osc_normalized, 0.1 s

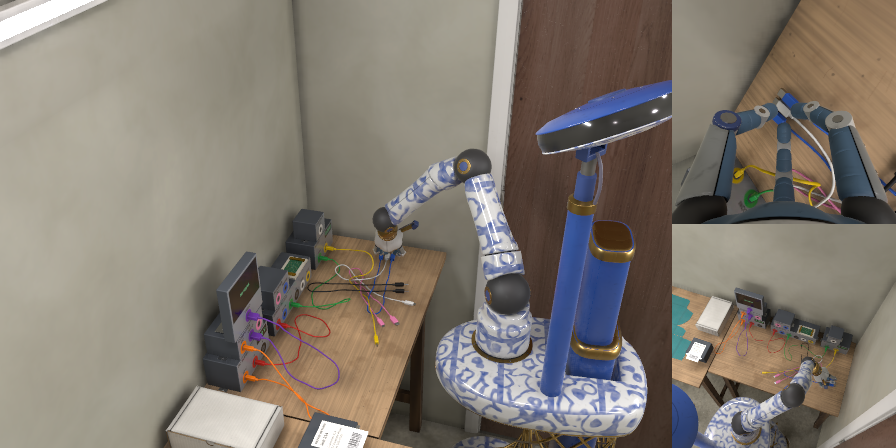R 418 -395 893, 2 -58 -81, -2 81 -58, 19, tips 0 -17 147, 15 9 146, -15 9 147. Base. Camera 140 1453 2189, 20 -82 -54, -98 -21 -4

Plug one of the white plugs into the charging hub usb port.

[0.016, 0.006, -0.018, 0.033, 0.003, -0.001, 0.84, 0.000, 0.019, 0.001, -0.012, -0.011, 0.003, 0.014, -0.014, 0.001, 0.000, 0.000, 0.000]
